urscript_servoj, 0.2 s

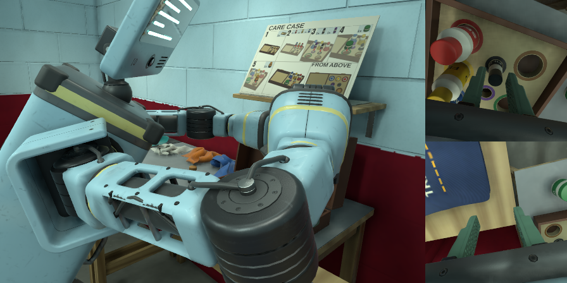R joints 135 65 -83 115 -76 105 -151, 443 -327 202, 1 1 -100, -39 92 0, 51. L joints 122 -11 -89 43 -90 90 -8, 601 -73 81, 1 0 -100, -88 -47 -1, 31. Torso joints 349. Base. Camera 104 -770 477, 33 91 -25, 94 -33 3
servoj([2.3492, 1.1357, -1.4439, 1.9986, -1.3338, 1.8283, -2.6364]) # right
rq_move(137) # right
servoj([2.1263, -0.1927, -1.5610, 0.7532, -1.5740, 1.5781, -0.1334]) # left
rq_move(184) # left
set_torso([0.349])
set_base([0.000, 0.000, 0.0000])

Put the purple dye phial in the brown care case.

servoj([2.3386, 1.0946, -1.4350, 2.0531, -1.3194, 1.8092, -2.5406]) # right
rq_move(144) # right
servoj([2.1862, -0.1914, -1.5317, 0.7470, -1.5465, 1.6331, -0.1386]) # left
set_base([0.000, 0.000, 0.0004])
